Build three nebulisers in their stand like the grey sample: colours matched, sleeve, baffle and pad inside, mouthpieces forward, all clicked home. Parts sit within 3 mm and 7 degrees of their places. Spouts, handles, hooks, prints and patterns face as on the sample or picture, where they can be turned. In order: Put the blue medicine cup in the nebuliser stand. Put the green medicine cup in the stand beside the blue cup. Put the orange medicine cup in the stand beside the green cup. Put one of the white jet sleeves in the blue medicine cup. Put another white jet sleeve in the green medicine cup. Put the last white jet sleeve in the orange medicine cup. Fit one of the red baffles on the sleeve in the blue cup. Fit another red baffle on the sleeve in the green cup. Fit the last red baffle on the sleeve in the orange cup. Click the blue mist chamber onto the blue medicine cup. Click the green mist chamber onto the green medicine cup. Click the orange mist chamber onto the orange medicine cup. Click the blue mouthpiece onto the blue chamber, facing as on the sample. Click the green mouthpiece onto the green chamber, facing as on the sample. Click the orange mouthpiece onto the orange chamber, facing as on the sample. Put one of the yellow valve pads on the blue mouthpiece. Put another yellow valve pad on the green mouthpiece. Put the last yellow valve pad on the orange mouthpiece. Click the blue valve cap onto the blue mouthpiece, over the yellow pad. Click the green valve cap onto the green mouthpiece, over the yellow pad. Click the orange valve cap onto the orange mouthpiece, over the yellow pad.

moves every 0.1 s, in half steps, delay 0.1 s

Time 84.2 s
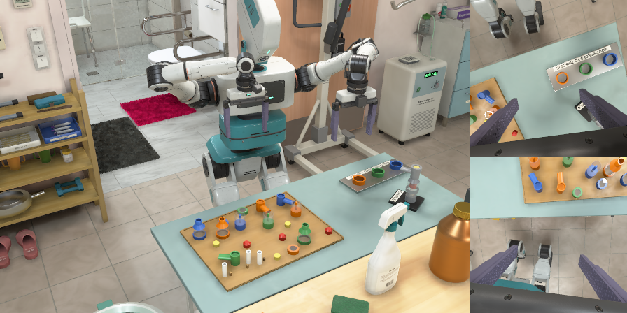C530 R510706653500600500405500469128e436651656 L603705641500600500595500531128e626649711

hold
B500500498
B500500491
B500500482
B500500473
B500500465
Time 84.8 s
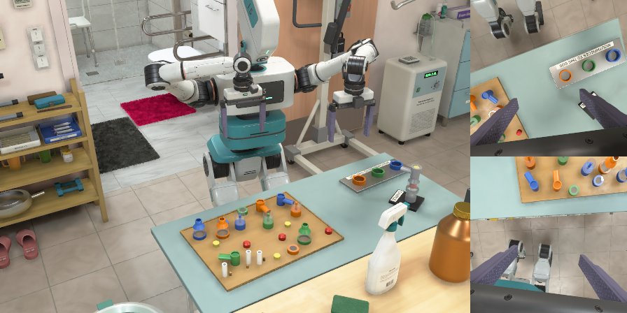C530 R506706653500600500404500473128e433651658 L599705637500600500596500527128e625649708

R498500501 L497500499 B500500458
B500500450
B500500443
L499500498 B500500438
B500500433
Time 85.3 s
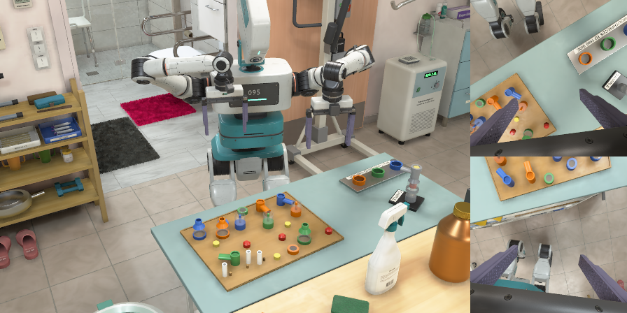C530 R489706657500600500400500491128e419651674 L576705623500600500600500508128e616649689

B500500428
R497500499 B500500425
B500500423
B500500421
B500500420
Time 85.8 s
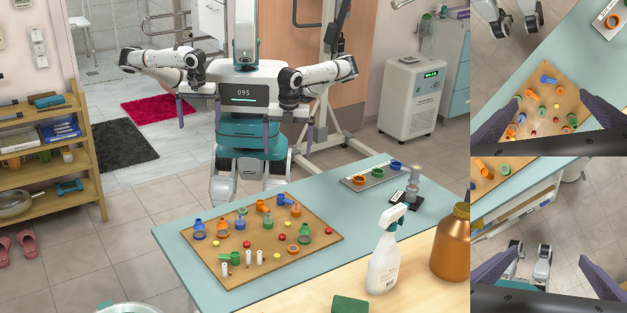C530 R464706668500600500402500520128e402651704 L539705611500600500598500480128e596649663

B500500421
B500500423
B500500426
B500500429
B500500433
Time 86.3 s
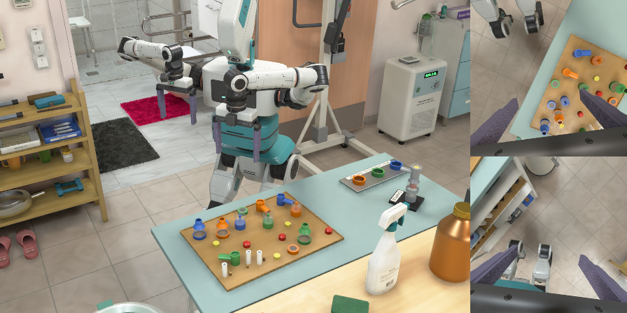C530 R443706687500600500412500548128e394651739 L497705610500600500587500451128e567649643

B500500438
B500500444
R502500499 B500500451
B500500458
L502500499 B500500466
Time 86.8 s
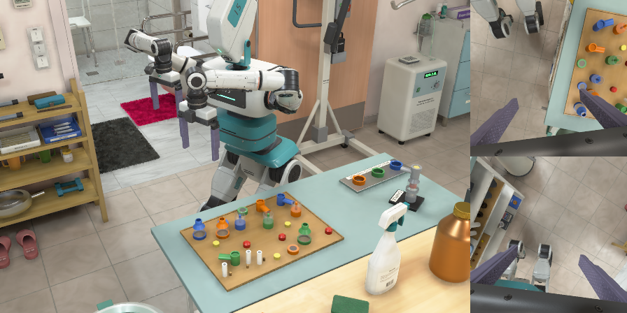C530 R432706704500600500425500566128e396651767 L468705617500600500575500433128e542649633

B500500474
B500500483
R502500499 L502500499 B500500492
B503500498
L502500499 B511500500
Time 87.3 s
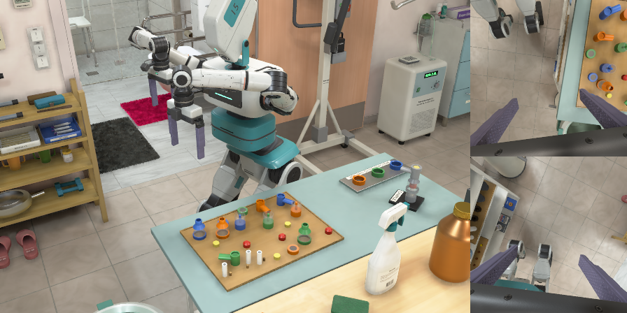C530 R429706710500600500430500572128e399651778 L459705621500600500569500428128e532649631

B522500500
B533500500
B542500500
B550500500
B556500500
